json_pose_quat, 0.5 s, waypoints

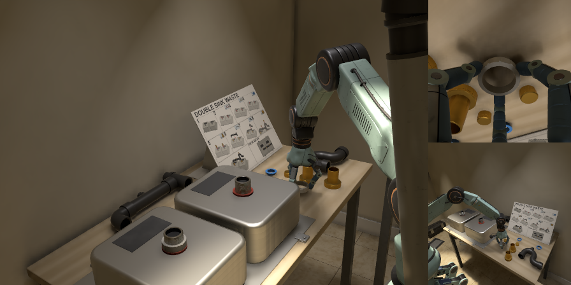R 451 -349 27, 0 0 -100, 81 59 1, 51, tips 0 -34 146, 28 17 145, -28 16 145. Base. Camera -203 742 725, 64 -66 -39, -73 -68 -5
{"arm": {"position": [0.451, -0.349, 0.027], "rotation": [0.001, 0.455, 0.890, 0.003], "gripper": 0.051, "thumb": [0.000, -0.034, 0.146], "index": [0.028, 0.017, 0.145], "middle": [-0.028, 0.016, 0.145]}, "base": [0.000, 0.000, 0.000]}

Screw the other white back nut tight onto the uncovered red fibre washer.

{"arm": {"position": [0.454, -0.290, 0.131], "rotation": [-0.001, 0.170, 0.985, 0.004], "gripper": 0.036, "thumb": [0.000, -0.004, 0.132], "index": [-0.007, -0.004, 0.123], "middle": [0.007, -0.004, 0.123]}}
